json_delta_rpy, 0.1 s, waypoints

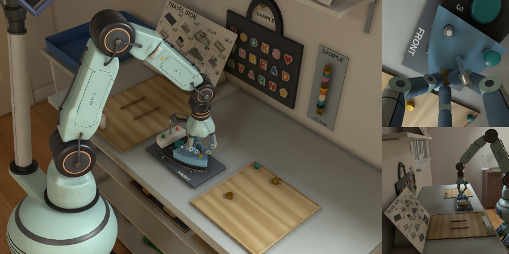R 361 -123 92, 1 0 -100, 100 0 1, 9, tips 0 -10 144, 12 6 144, -12 6 145. Base. Camera -560 -1107 1261, 52 58 -62, 75 -66 0

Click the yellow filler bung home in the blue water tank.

{"arm": {"position": {"x": 0.0, "y": -0.5, "z": -1.4}, "rotation": {"roll": -0.7, "pitch": 0.4, "yaw": -0.4}, "grip": 0.00, "thumb": {"thumb_x": 0.0, "thumb_y": 0.9, "thumb_z": 0.0}, "index": {"index_x": -4.5, "index_y": -1.6, "index_z": -1.9}, "middle": {"middle_x": 5.5, "middle_y": -2.5, "middle_z": -2.5}}, "base": {"forward": -0.2, "left": 0.0, "turn_left": 0.0}}
